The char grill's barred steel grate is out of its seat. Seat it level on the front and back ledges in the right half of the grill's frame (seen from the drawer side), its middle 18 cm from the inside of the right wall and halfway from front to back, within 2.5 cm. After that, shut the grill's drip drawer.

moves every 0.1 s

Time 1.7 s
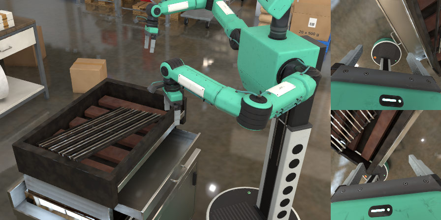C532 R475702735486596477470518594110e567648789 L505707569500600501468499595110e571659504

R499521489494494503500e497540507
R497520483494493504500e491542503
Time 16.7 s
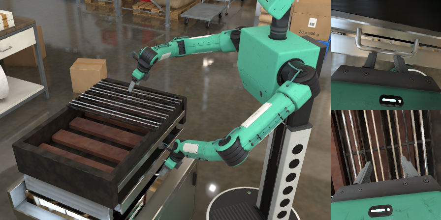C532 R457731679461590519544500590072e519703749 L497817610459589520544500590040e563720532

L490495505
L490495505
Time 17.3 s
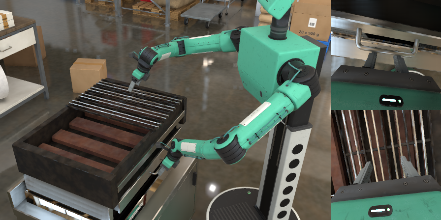C532 R457731679461590519544500590072e519703749 L494817611459589520543500590040e562720535

L488494506
L500500500500500500500
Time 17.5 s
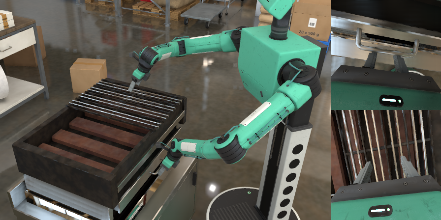C532 R457730679461590519544500590072e519703748 L494817611459589520543500590040e561720535

hold
R500500501
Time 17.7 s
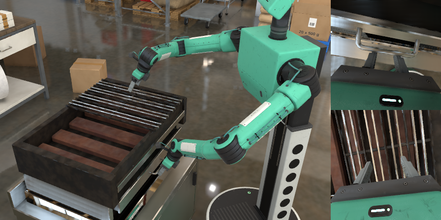C532 R456731679461590519544500590072e519703749 L494818611459589520543500590040e562720535

hold
R503498499 L500497501
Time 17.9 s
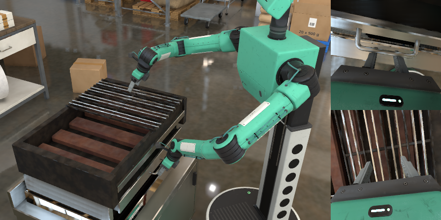C532 R456731680461590519544500590072e519703749 L494818611459589520543500590040e562720535

R502498499
L501497500
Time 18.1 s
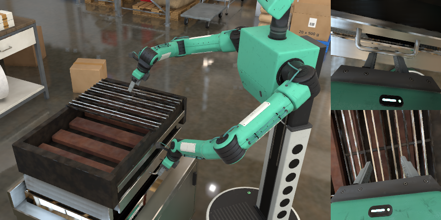C532 R457731679461590519544500590072e519703749 L494818611459589520543500590040e562720535

L505497498
L510496496500500500540
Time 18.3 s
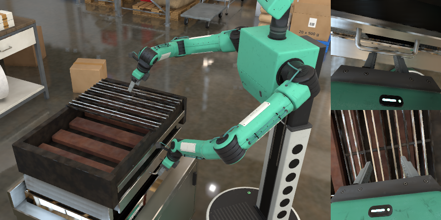C532 R456731680461590519544500590072e519703749 L494817611459589520543500590040e562720534

R502498499 L518494491500500500540
L524489488500500500540
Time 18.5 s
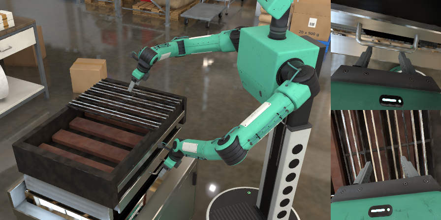C532 R456731680461590519544500590072e519703749 L498816610459589520543500590076e564719531

L527483486500500500534
L527478486
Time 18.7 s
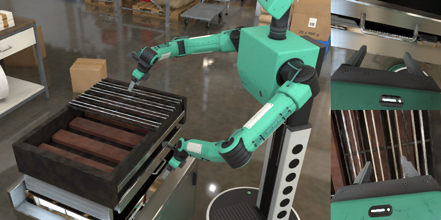C532 R457731679461590519544500590072e519703749 L503813607459589520543500590103e566718525

L523479489
L517484492
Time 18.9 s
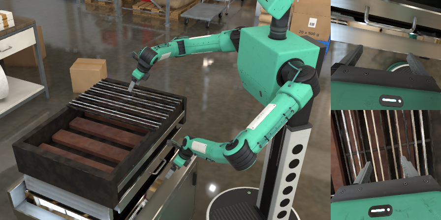C532 R457731679461590519544500590072e519703749 L508808604459589520543500590110e569716520

L510491495
hold
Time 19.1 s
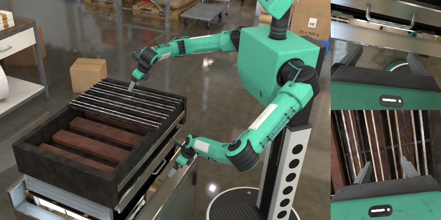C532 R457731679461590519544500590072e519703749 L511806603459589520543500590110e570714518

L501499500
hold
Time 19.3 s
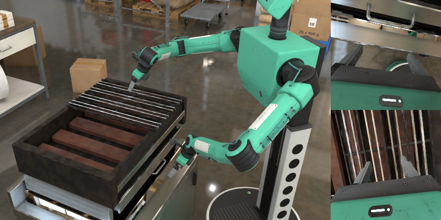C532 R457731679461590519544500590072e519703749 L511806603459589520543500590110e570714518

hold
hold
R502499499 L502499499
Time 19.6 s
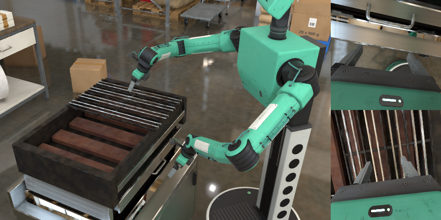C532 R457731679461590519544500590072e519703749 L511806603459589520543500590110e570714518

L503499499
hold
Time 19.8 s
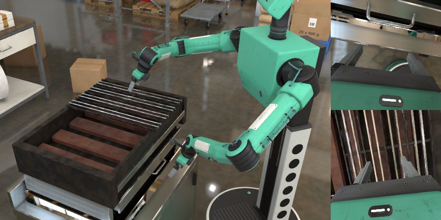C532 R457731679461590519544500590072e519703749 L511806603459589520543500590110e570714518

hold
L501499500
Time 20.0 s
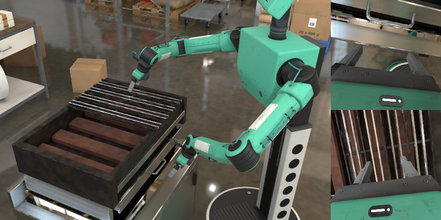C532 R457731679461590519544500590072e519703749 L511806603459589520543500590110e570714518

hold
hold
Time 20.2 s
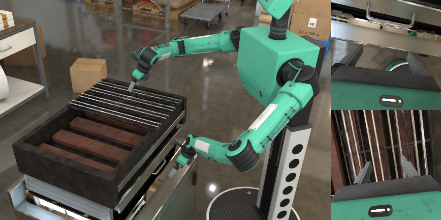C532 R457731679461590519544500590072e519703749 L511806603459589520543500590110e570714518

hold
hold
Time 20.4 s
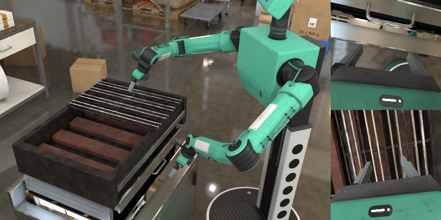C532 R457731679461590519544500590072e519703749 L511806603459589520543500590110e570714518

hold
hold
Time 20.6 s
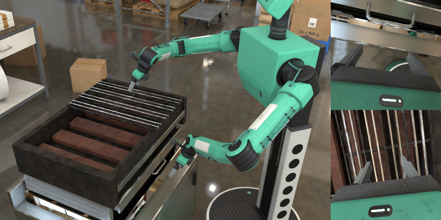C532 R457731679461590519544500590072e519703749 L511806603459589520543500590110e570714518

done
